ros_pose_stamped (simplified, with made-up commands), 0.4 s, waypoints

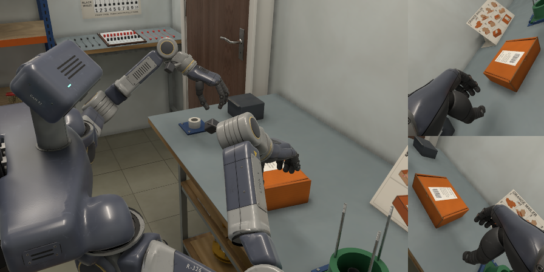R 488 -126 195, 20 8 -98, 91 36 21, 70, tips 15 4 124, 21 89 126, 4 89 126, -13 89 122, -28 92 108. L 556 312 192, 16 -14 -98, -77 60 -21, 30, tips 15 -24 124, 21 -69 125, 4 -69 125, -12 -70 122, -28 -71 109. Base. Camera -3 -778 727, 38 80 -47, 90 -43 0
right_pose: {position: {x: 0.4876, y: -0.1259, z: 0.1948}, orientation: {x: 0.560, y: 0.822, z: 0.088, w: 0.059}}
right_gripper: {position: 0.0701}
right_thumb: {thumb_x: 0.0149, thumb_y: 0.0040, thumb_z: 0.1245}
right_index: {index_x: 0.0208, index_y: 0.0887, index_z: 0.1258}
right_middle: {middle_x: 0.0037, middle_y: 0.0894, middle_z: 0.1258}
right_ring: {ring_x: -0.0127, ring_y: 0.0895, ring_z: 0.1220}
right_little: {little_x: -0.0276, little_y: 0.0916, little_z: 0.1084}
left_pose: {position: {x: 0.5558, y: 0.3123, z: 0.1920}, orientation: {x: -0.434, y: 0.895, z: -0.097, w: 0.044}}
left_gripper: {position: 0.0302}
left_thumb: {thumb_x: 0.0146, thumb_y: -0.0241, thumb_z: 0.1244}
left_index: {index_x: 0.0214, index_y: -0.0691, index_z: 0.1251}
left_middle: {middle_x: 0.0041, middle_y: -0.0694, middle_z: 0.1249}
left_ring: {ring_x: -0.0123, ring_y: -0.0699, ring_z: 0.1217}
left_little: {little_x: -0.0276, little_y: -0.0715, little_z: 0.1094}
base: {forward: 0.0000, left: 0.0000, turn_left: 0.000}

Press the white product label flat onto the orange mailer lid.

finished: true
